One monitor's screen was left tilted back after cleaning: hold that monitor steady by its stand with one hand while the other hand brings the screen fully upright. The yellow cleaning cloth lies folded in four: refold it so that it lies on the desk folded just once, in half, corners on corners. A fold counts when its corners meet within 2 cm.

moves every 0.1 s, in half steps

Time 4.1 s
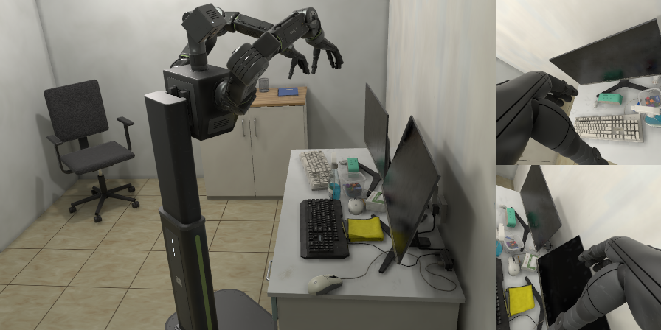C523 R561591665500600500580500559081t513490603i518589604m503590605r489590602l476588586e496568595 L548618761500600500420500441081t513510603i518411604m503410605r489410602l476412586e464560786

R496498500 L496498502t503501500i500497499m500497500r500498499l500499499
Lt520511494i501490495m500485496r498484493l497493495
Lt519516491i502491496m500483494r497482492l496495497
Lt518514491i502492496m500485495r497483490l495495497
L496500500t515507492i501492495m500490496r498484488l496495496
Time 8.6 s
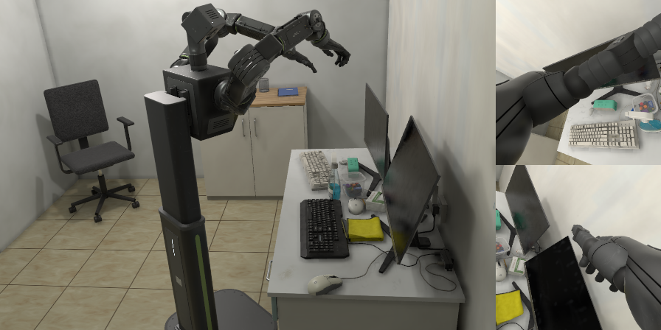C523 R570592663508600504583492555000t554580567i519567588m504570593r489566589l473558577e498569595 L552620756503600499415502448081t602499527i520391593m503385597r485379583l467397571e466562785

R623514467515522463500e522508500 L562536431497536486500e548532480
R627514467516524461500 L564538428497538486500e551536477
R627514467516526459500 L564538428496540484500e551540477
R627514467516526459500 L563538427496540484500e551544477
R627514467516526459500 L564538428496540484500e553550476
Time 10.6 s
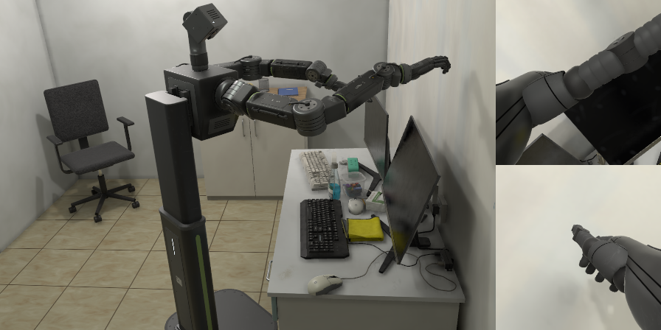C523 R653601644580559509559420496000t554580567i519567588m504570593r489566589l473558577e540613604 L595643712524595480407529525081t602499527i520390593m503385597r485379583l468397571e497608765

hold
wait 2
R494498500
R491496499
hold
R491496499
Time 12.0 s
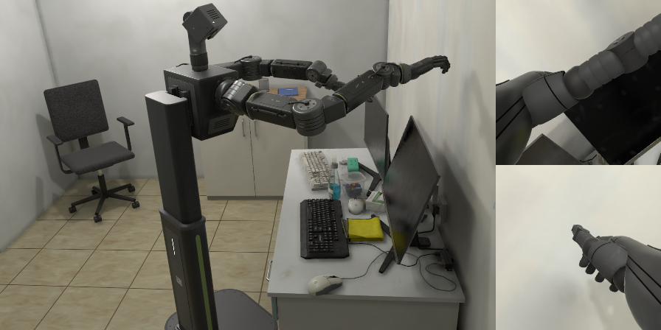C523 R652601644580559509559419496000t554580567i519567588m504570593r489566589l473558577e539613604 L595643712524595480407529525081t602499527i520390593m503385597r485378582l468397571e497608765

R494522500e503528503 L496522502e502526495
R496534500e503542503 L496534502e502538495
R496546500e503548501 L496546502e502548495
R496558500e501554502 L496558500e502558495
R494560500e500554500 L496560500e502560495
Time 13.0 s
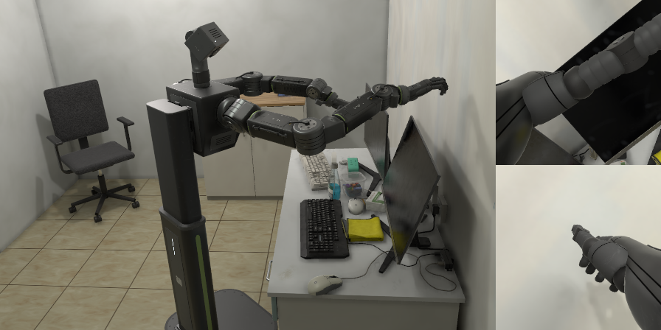C523 R652620644581559509559419496000t554580567i519567588m504570593r489566589l473558577e539629604 L595662712524595480407529525081t602499527i520390593m503385597r485378582l468397571e497625765

R496556500e503564503 L496556502e502560495
R496558500e503564503 L496556500e502562495
R496558500e503564503 L496558500e502562495
R494556500e503562503 L496556500e502560495
R494554500e503562503 L496554500e502558495
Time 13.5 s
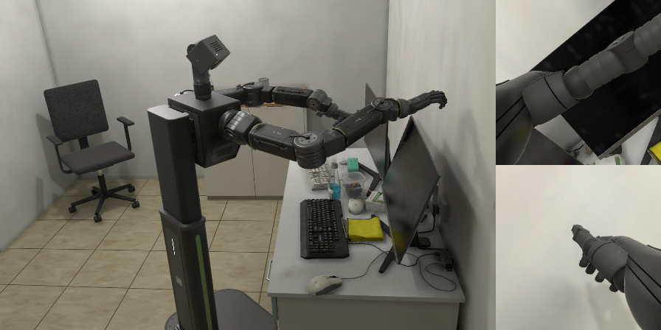C523 R652631644581559509559419496000t554580567i519567588m504570593r489566589l473558577e539640604 L595674712524595480407529525081t602499527i520390593m503385597r485378582l468397571e497636765

R494554500e503560503 L496554500e502558495
R496552500e503560503 L496554500e500558496
R496550500e503560503 L496552502e500556496
R496552500e503560503 L496552502e500558496
R496552500e503562503 L496552502e500558496
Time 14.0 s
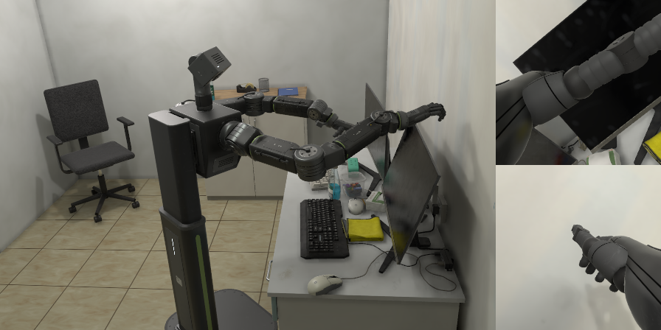C523 R652642644580559509559419496000t554580567i519567588m504570593r489566589l473558577e539651604 L595684712524595480408529525081t602499527i520390593m503385597r485378582l468397571e497647765

R496556500e503562503 L496556500e500560496
R496556500e503564503 L496556500e500560496
R496558502e503564503 L496558500e500562496
R496556500e503564503 L496556500e501560497
R494556500e503564503 L496556502e501560497
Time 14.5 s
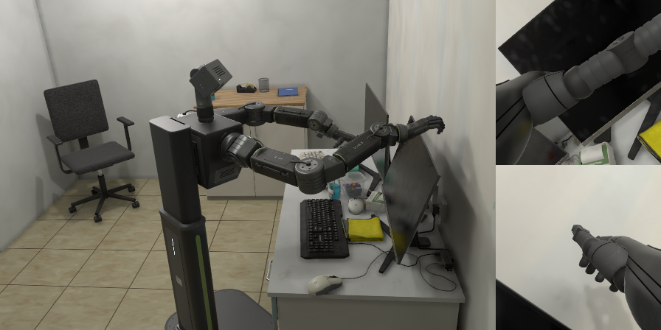C523 R652653644580559509559419496000t554580567i519567588m504570593r489566589l473558577e539662604 L595696712524595480407529525081t602499527i520390593m503385597r485378582l468397571e497659765

R494550500e503564503 L496552502e501558497
R494544500e504562505 L496544502e500552496
R496532502e506552504 L496532500e500542496
Re504536505 L496518500
R496508500
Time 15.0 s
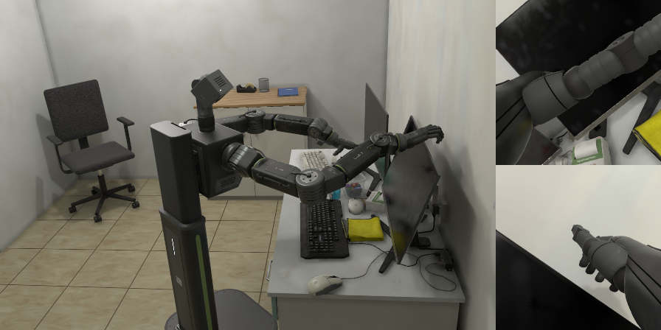C523 R652661644580559509559419496000t554580567i519567588m504570593r489566589l473558577e539673604 L595703712524595480407529525081t602499527i520390593m503385597r485378582l468397571e497668765

hold
hold
hold
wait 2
R496498502 L496502502
Re505514507 L496506502e500510496
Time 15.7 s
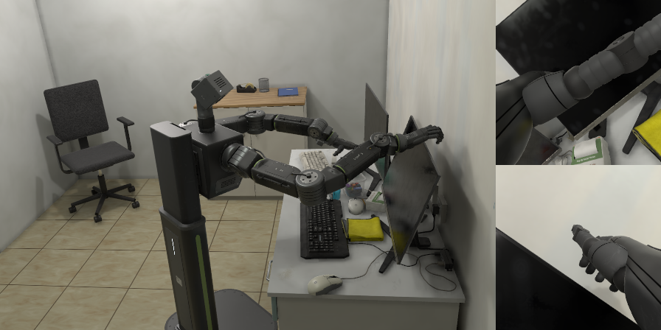C523 R652661644580559509559419496000t554580567i519567588m504570593r489566589l473558577e539673604 L595703712524595480407529525081t602499527i520390593m503385597r485378582l468397571e497668765

Re507522506 L496512502e501516497
Re508528508 L496518500e501522497
R496498500e511536511 L496524500e500528496
Re512540513 L496528500e500532496
R496496500e514544514 L496532500e500538496
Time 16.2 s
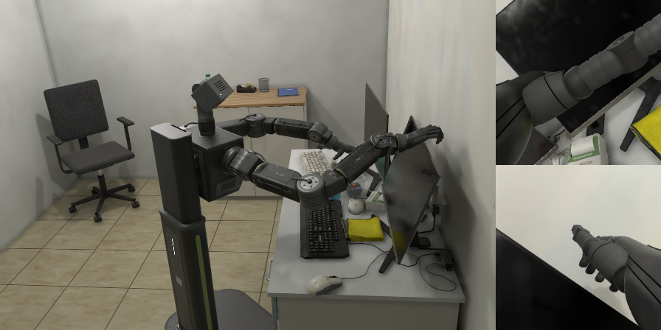C523 R652661644580559509559420496000t554580567i519567588m504570593r489566589l473558577e540678605 L595708712524595480407529525081t602499527i520390593m503385597r485378582l468397571e497672765

Re516548517 L496538502e500542496
Re518550518 L496542502e500544496
Re520556522 L496546502e500550496
Re521560524 L496550500e500554496
Re525560529 L496554500e500558496
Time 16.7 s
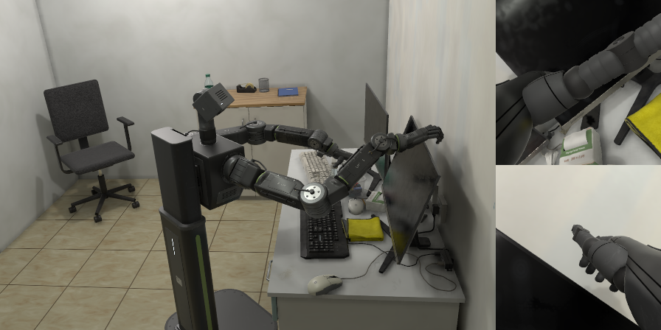C523 R652661644580559509559420496000t554580567i519567588m504570593r489566589l473558577e543687608 L595717712524595480407529525081t602499527i520390593m503385597r485378582l468397571e497680765

Re525556529 L496556500e500558496
Re526554531 L496560502e500562496
Re527554534 L496560502e500564496
Re527550534 L496560502e500564496
Re528548536 L496560500e503564497
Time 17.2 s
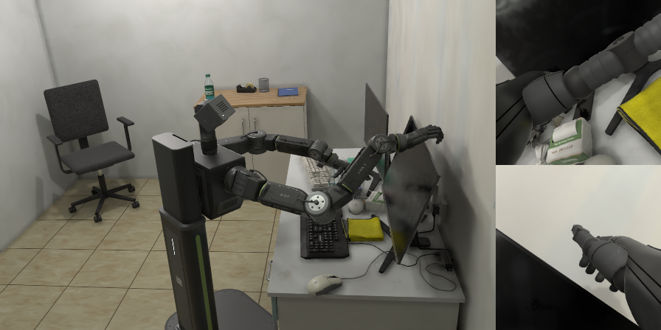C523 R652661644580559509559420496000t554580567i519567588m504570593r489566589l473558577e548698614 L595729712524595480407529525081t602499527i520390593m503385597r485378582l468397571e497692765

Re526546537 L496562500e500562496
Re527542539 L496560500e500564496
Re524538538 L498558501e500562496
Re521532535 L498552501e503558497
Re519528531 L496548500e503550497
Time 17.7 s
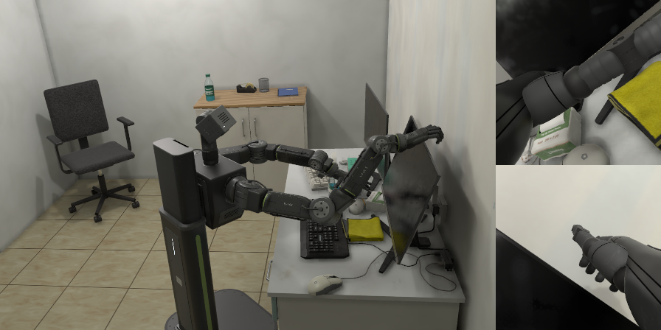C523 R652661644580559509559420496000t554580567i519567588m504570593r489566589l473558577e552706621 L595740712524595480407529525081t602499527i520390593m503385597r485378582l468397571e497704765

Re514520529 L496542500e503546497
Re515522531 L496542500e501546497
Re515520531 L496540502e500548496
R496498502e513520531 L496538502e500546496
Re512516530 L496534502e500542496
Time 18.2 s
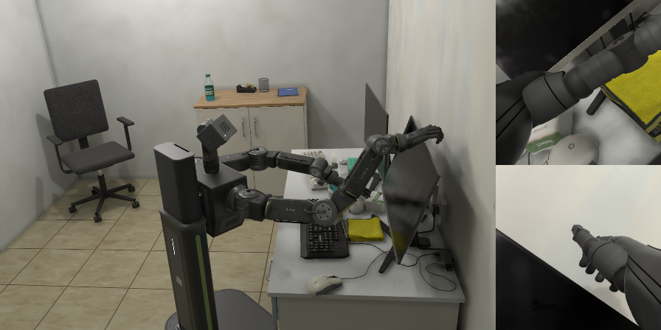C523 R652661644580559509559420496000t554580567i519567588m504570593r489566589l473558577e555710626 L595749712524595480407529525081t602499527i520390593m503385597r485378582l468397571e497712765

Re508514525 L497530499e500536496
Re506510519 L497524499e500530496
Re503508514 L497520499e500524496
L496514500e499520498
Le499514498
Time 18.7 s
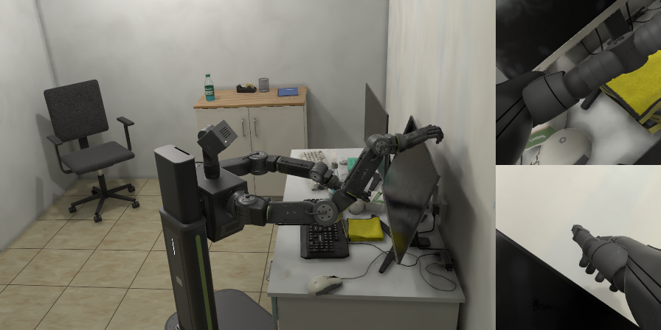C523 R652661644580559509559420496000t554580567i519567588m504570593r489566589l473558577e557711630 L595753712524595480408529525081t602499527i520390593m503385597r485378582l468397571e497718765

hold
hold
hold
R496506500 L502512499
R494512500 L507524497
R494518500 L513542495
